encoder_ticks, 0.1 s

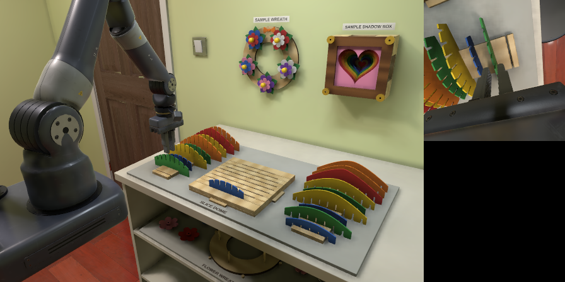R joints -10 41 101 0 38 100, 453 73 96, -1 0 -100, -100 0 1, 14. Torso joints 575. Base. Camera -189 -678 518, 70 61 -38, 64 -77 -5
1932,2519,3195,2053,2483,3184,14,575,0,0,2048

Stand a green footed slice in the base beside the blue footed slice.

1932,2536,3195,2053,2464,3183,14,575,0,0,2048
